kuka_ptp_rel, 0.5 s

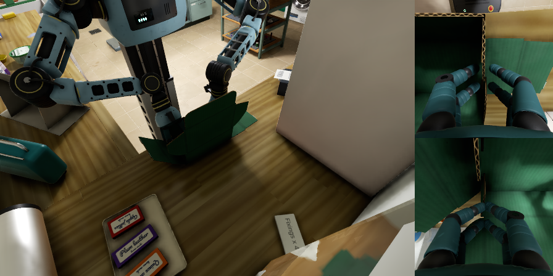R joints 50 52 -85 123 -160 74 173, 458 -165 89, 57 -2 -82, 4 100 0, 0, tips 18 -4 130, 19 7 132, -19 6 131, -19 -6 131. L joints 66 22 -95 91 -113 77 159, 426 42 44, 0 0 -100, 7 100 0, 15, tips 19 16 131, 19 -15 130, -19 -15 130, -19 16 130. Torso joints 885. Base. Camera 902 -349 656, -54 36 -76, 62 78 -6

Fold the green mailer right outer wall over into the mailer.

R: SET_thumb({thumb_x -0.6, thumb_y 3.1, thumb_z -1.7})
R: SET_index({index_x 0.0, index_y -4.6, index_z -3.2})
R: SET_middle({middle_x 0.0, middle_y -5.2, middle_z -3.3})
R: SET_ring({ring_x 0.0, ring_y 5.3, ring_z -3.3})
L: GRIP(0.0)
L: SET_thumb({thumb_x 0.0, thumb_y -8.9, thumb_z -3.3})
L: SET_index({index_x 0.0, index_y 12.2, index_z -4.6})
L: SET_middle({middle_x 0.0, middle_y 11.7, middle_z -4.6})
L: SET_ring({ring_x 0.0, ring_y -12.3, ring_z -4.6})
